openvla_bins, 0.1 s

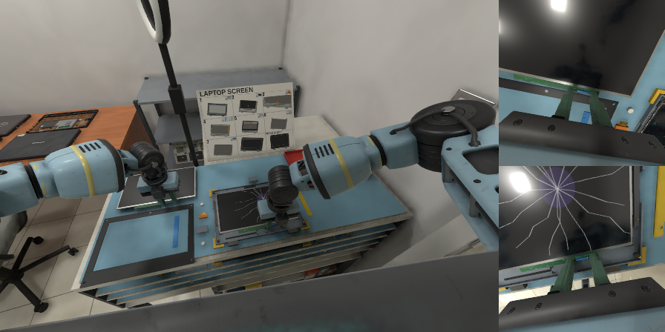R 82 190 607, 1 70 71, 98 -15 14, 30. L -282 125 658, -1 71 70, 98 -14 15, 30. Base. Head -8 45. Camera 588, 0 -71 -71

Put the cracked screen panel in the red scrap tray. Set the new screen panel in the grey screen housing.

128 128 128 128 128 128 70 128 128 128 128 128 128 69 128 128 128 128 128
